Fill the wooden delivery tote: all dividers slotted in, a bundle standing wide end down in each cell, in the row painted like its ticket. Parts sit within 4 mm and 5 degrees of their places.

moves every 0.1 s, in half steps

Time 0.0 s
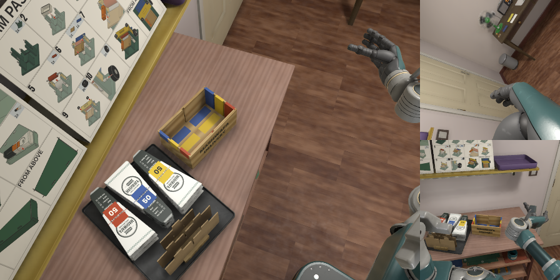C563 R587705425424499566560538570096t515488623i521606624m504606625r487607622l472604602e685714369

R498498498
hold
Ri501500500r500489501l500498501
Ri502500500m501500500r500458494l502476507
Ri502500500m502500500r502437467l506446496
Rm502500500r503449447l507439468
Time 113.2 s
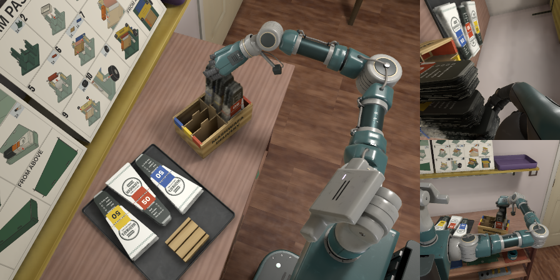C563 R493765451452575545430497429042t515518624i524576626m506574625r490543556l478542551e605733415

R500520494500498500500
R500510496
Rt499513498
hold
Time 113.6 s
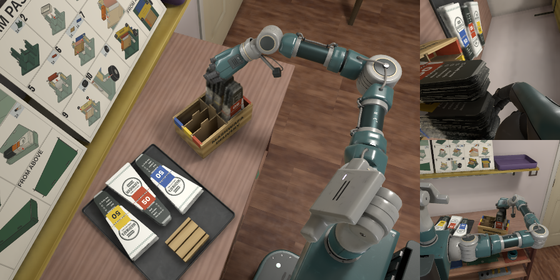C563 R493768450451575545430497428042t515518624i523576626m506574625r490543556l478542551e605733415

hold
R500502496t500510498i500495499m500495498
Rt500503500i500499500m500498500
Rt501500500i500501500m500501500
R500502498t501499500i500502500m500502500
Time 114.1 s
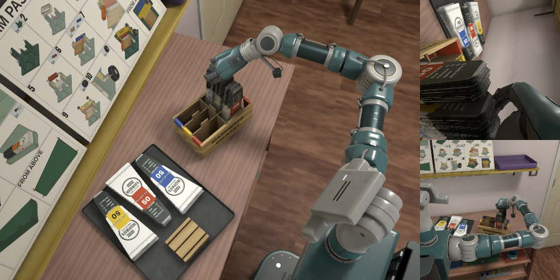C563 R493769450451575544430497428044t514516624i524576626m506575625r490543556l478542551e605733415

Rt501499500i500503500m500503500
R500496498t500498500i500503500m500503500
R500474496t500495500i500506500m500506500r500499501l500499501
R497452492t500490500i500510500m500511500r500500503l500500503
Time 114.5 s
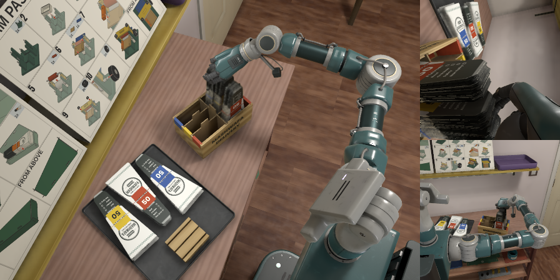C563 R493768450451575544430497428051t514513624i524580626m506579625r490543556l478542551e605733415

R481434479500500498500t501489500i500511500m500512500r500499504l501498505
R463432461r500497505l501499503
R438454439498498496500r500497504l501498505
R423488424496498496500t500499500r500498504
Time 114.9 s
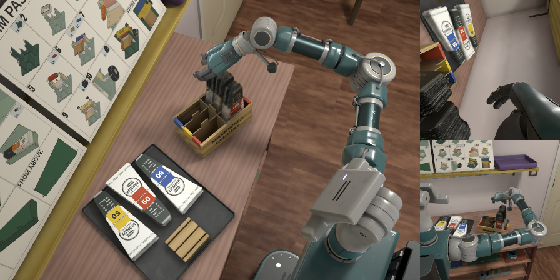C563 R486756444452576544431498428073t515503624i524591626m506590625r490540562l479540556e599732417

R417516420496498494500r500500502
R421534422496498494500r500500502l500500502
R427550427496496496500e439494510
R433562431496496496500r500500502e439492506
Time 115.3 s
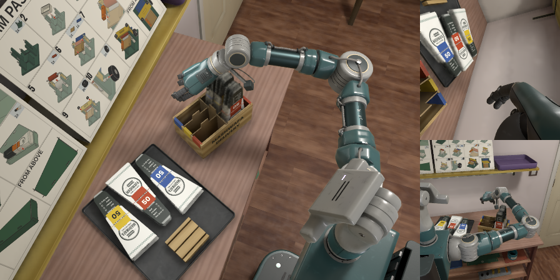C563 R471761430455579541431499427073t515503624i524591626m506591625r490539565l479539559e585733419

R437568433496498496500r500501501
R436574435496498494500
R436576437496498494500
R436576437496496496500
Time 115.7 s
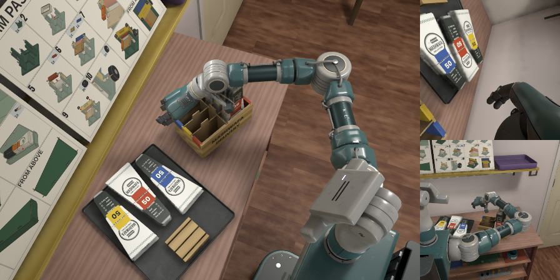C563 R457775418458582538433500426073t515503624i524591626m506591625r490540566l479539560e571735419

R438574435496496496500
R438574435496498496500
R438574435496498494500e423524480
R438574437496498496500
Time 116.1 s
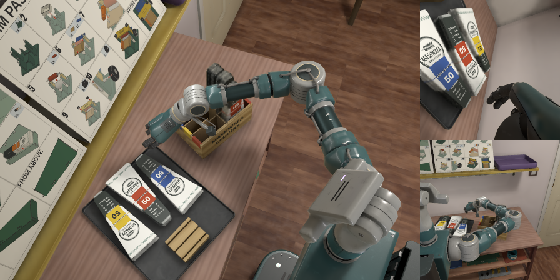C563 R443793404461585535434500425073t515503624i524591626m506591625r490540566l479539560e556741416

R442574442498498496500
R450574448498498496500
R465560461
R478544474
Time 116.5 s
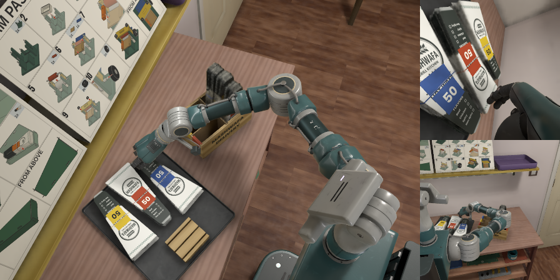C563 R432808394463587533435501424073t515503624i524591626m506591625r490540566l479539560e542748410

R493522487
hold
hold
hold
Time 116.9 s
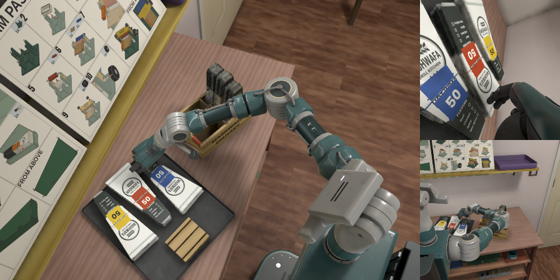C563 R431811393463587533435501424073t515503624i524591626m506591625r490540566l479539560e541749409

R504510502
R508522507
R508524507
R504516500
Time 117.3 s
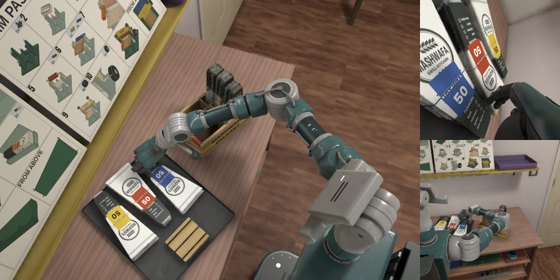C563 R432815394463587533435501424073t515503624i524591626m506591625r490540566l479539560e542751409

R500512496
R500514496
R502514498
R504512500
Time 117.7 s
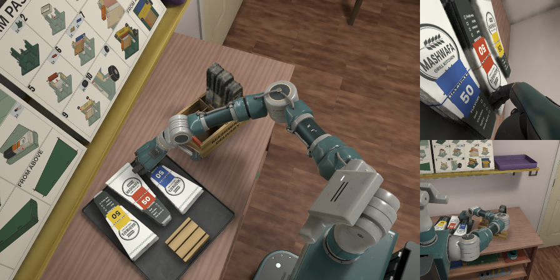C563 R432818394463587533435501424073t515503624i524591626m506591625r490540566l479539560e541753409

R504506498
R502502498
Re496498498
hold
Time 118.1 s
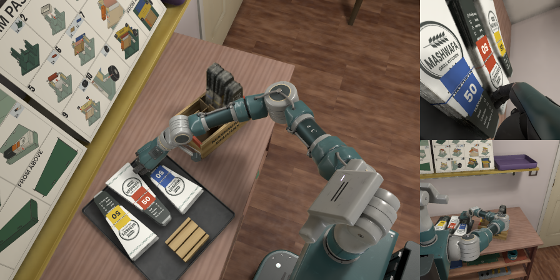C563 R432819394463587533435501424073t515503624i524591626m506591625r490540566l479539560e541753409

hold
R502500496500502500500t500503500i500499500m501497500
R500502496t500505500i500497500m501495500
R500504496500504500500t500505500
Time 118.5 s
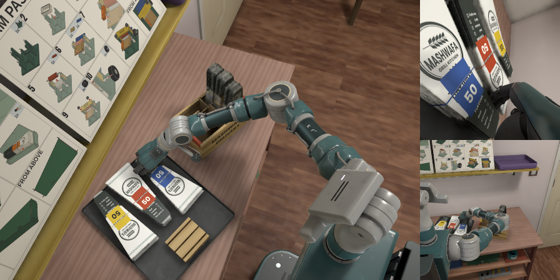C563 R432819394463587533435501424069t515505624i524590626m507588625r490540566l479539560e541753409

R500508496500504500500t500505500i500497500m500495500
R502508496500504500500t500504500i500497500m500495500
R502510498500504500500t500504500i500497500m500495500
R502510498500504498500t500504500i500497500m500501500
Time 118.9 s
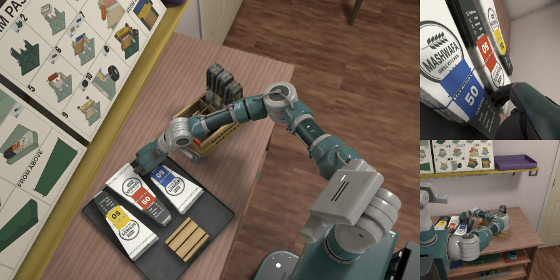C563 R432821394464587533432500426059t515510624i524586626m506583625r490540566l479539560e541753408

R500506498500504498500t500504500i500497500m500502500
R500500496t500504500i500497500
R500498496502502500500t500504500i500496500
Rt500504500i500496500
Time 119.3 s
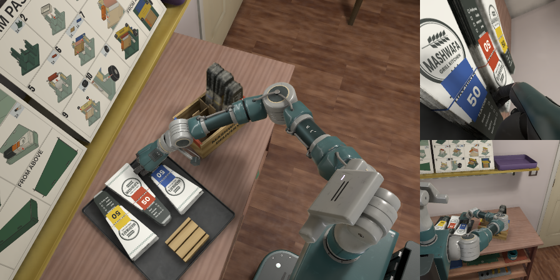C563 R432822394465587534431501428053t515515624i523583626m506584625r490540566l479539560e541754408

Rt500504500i500496500
Ri500500499
Rt500501500i500499500m500498500
Rt500506499i500496499m500496499r500500498l500500498
Rt500507499i500495500r500500497l501500497
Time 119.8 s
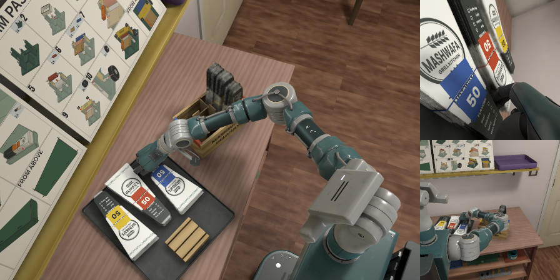C563 R432822394465587535431501428048t515518624i524581625m506581625r490540565l478539559e541753408

Rt500508499i500494500m500496500
Rm500497500r500500497l501501497
Ri499493499r500500497
Rt500508499m500497500l500500498
Rr500500497l500500498
hold
Rt501508499r500501497l500501498
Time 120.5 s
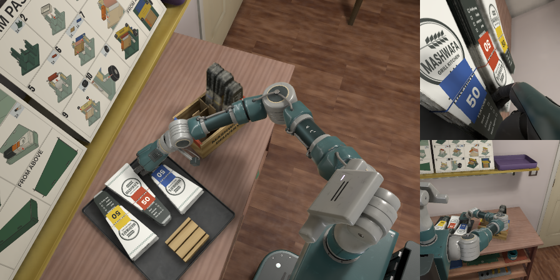C563 R432822394465587535431501428047t515518624i524580625m506579625r491540559l479540554e541753408

R502496498
R500482498
R498462500r499501499l500501498
R498430498e505468510
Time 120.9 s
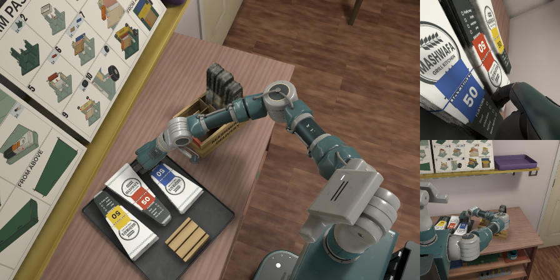C563 R432817395465587535431501428047t516518624i524580625m506579625r490541557l478541552e541752409

R502406496e509456515
R511390487r500501499e519444519
R522388477500500502500e525446520
R534392466
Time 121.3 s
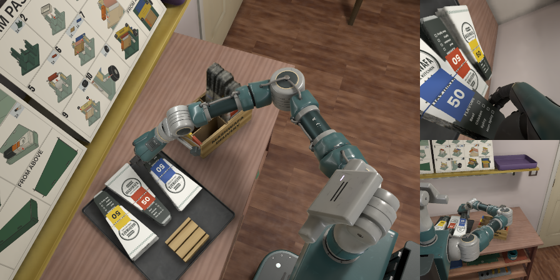C563 R434795392464586535431500428046t516518624i524580625m506579625r490542556l478542551e544742412

R545398455502500500500
R558414442
R567424435
R571442431500500500500
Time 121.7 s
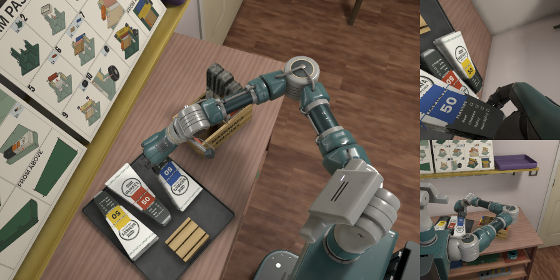C563 R444780383464586536431501428046t516518624i523579625m506579625r490542556l478542551e552734416

R571456431e535480511
R558474442e522486506
R541486457e514490503
R520496475e508496503
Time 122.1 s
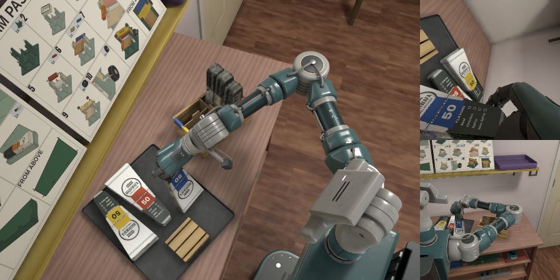C563 R457773371463586536431501428046t514518624i523579625m506579625r490542556l478542551e557730417

hold
hold
hold
R502490496t502511498i500495500m500497499r500501500
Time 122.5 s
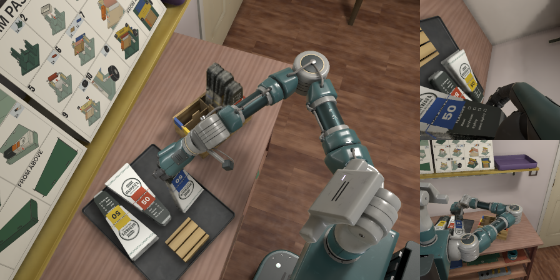C563 R457773371464586536431501428046t514518624i523579625m506579625r490542556l478542551e557730417

R504476496502500500500t503513498i500494500m500496499
R504454498504502504500t502513498
R506436502506502504500t500513498i499492499m499494498
R509420513508504505500i499491499
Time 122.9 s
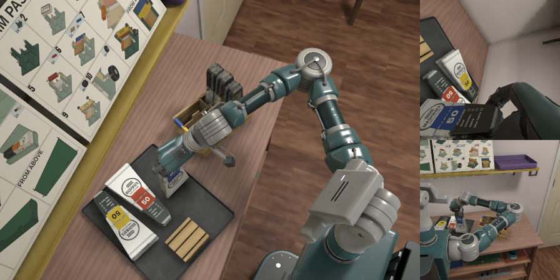C563 R458764371462584539430501429045t516519624i523579625m506579624r490543556l478542551e558727417

R512410523508504507500
R513408537510506507500e532466504
R514412551512506507500e534468502
R515426567514508507500e540476503
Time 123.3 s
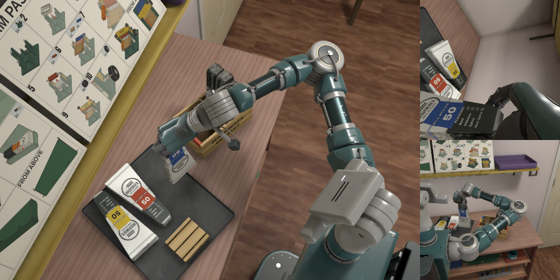C563 R461746381460579546427503432044t516519624i523579625m506578624r490543556l478542551e563720418

R515440577513506509500e548490505
R516458587513506509500e550502506
R515472593513508509500e552510506
R515488597514508507500e548512503
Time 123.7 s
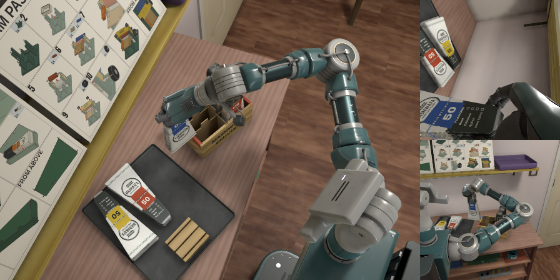C563 R464738400458573555423504436044t516519624i524579625m506578624r490543556l478542551e573720419

R513496601514508507500t498513497
R513502601514506507500
R511506595512504505500
R510506581508504505500
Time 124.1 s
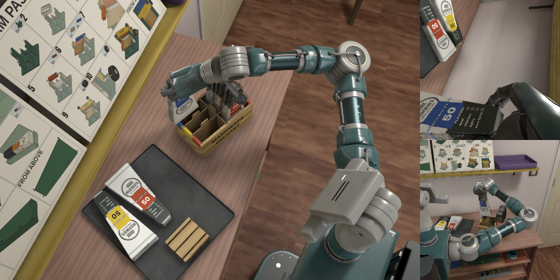C563 R466739421458566562421506439044t515519624i524579625m506578624r490543556l478542551e581723419

R505504565506504504500
R505502546
R504500530504502500500
R503498514
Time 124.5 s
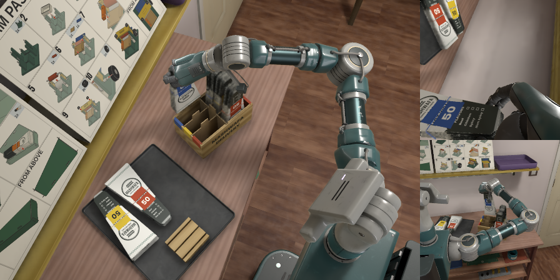C563 R467740431458564564420507441044t515519624i524579625m506578624r490543556l478542551e584725419

hold
hold
hold
hold
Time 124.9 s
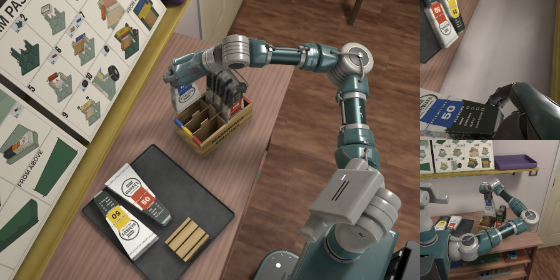C563 R467740431458564564420507441044t515519624i524579625m506578624r490543556l478542551e584725419

R500496496498498500500
R500494496498498498500
R500494496496498496500
R500492496494498494500
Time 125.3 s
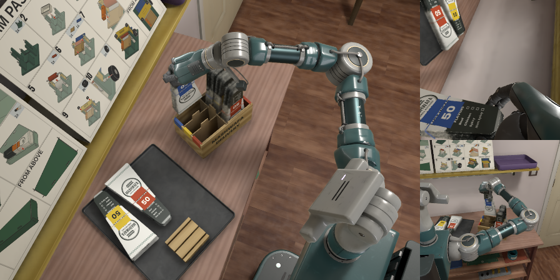C563 R467739431459567562421507439044t515519624i524579625m506578624r490543556l478542551e583724419

R500490496492496493500
R500488496492496493500
R502490494492498493500
R502492494492498493500
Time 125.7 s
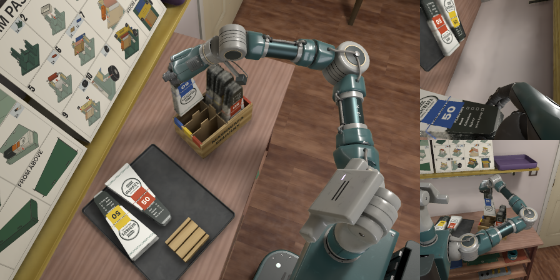C563 R467738430461572557422507437044t515519624i524579625m506578624r490543556l478542551e581723419

R500492494494498494500
hold
hold
R502498496500500500500
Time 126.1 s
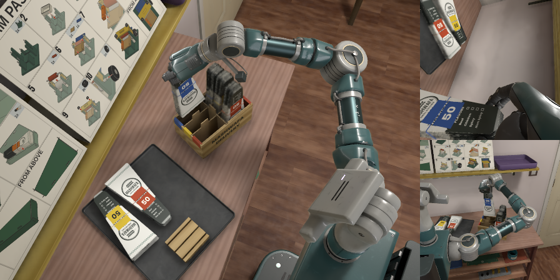C563 R467738430462574555423507437044t515519624i524579625m506578624r490543556l478542551e579723419

hold
hold
R502498496
R502500496
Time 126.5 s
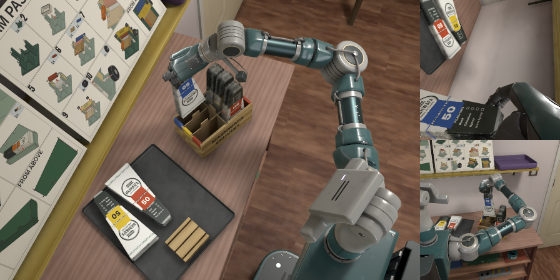C563 R467738430462574555423507437044t515519624i524579625m506578624r490543556l478542551e579723419

R504504496
R506508494t500513498m501495499e512498499
R509512493498498502500
R509514491
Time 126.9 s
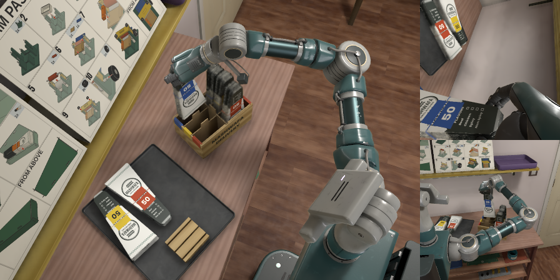C563 R468740430461574554423506436044t515519624i524579625m507578624r490543556l478542551e581723419

R507518490
R507518490
R505516492
R505514492
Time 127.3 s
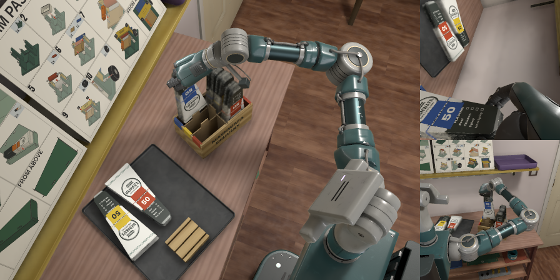C563 R469744429461575554424506436044t515519624i524578625m507578624r490543556l478542551e583724419

R504512494498500502500
R506512498496500506500
R510510505493500508500
R511508509493500508500
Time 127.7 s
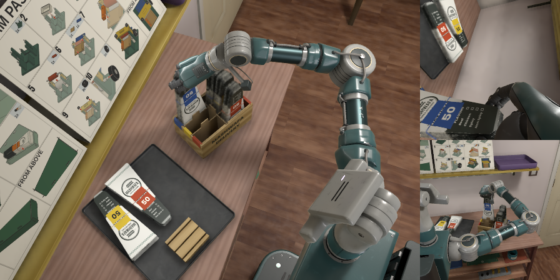C563 R470747429458575551423501436044t515519624i524578625m507578624r490543556l478542551e586726419

R513506511496500506500
R513508509496500506500
R512508507
R508506503498500504500
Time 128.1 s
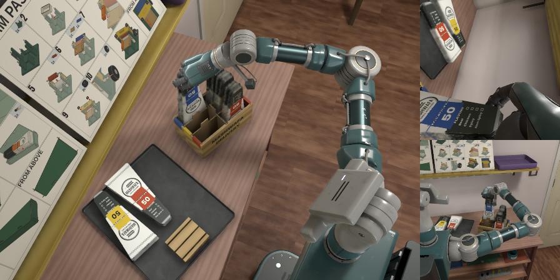C563 R472749432455575549423497436044t515519624i524578625m507578624r490543556l478542551e590728418

hold
hold
hold
R502508496
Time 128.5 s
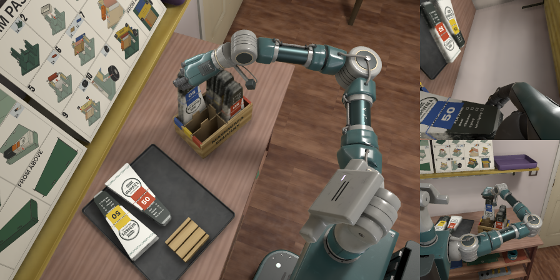C563 R472750432455575549424496436044t515519624i524578625m507578624r490543556l478542551e590728418

R502522498
R502542498
R500556496
R500566496
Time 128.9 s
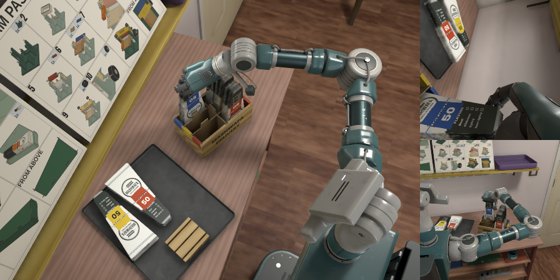C563 R472759432455575549423496436044t515519624i524578625m507578624r490543556l478542551e591730418

R500564496t501513498i499493499
R502552496
R502536496e504502500
R502520496
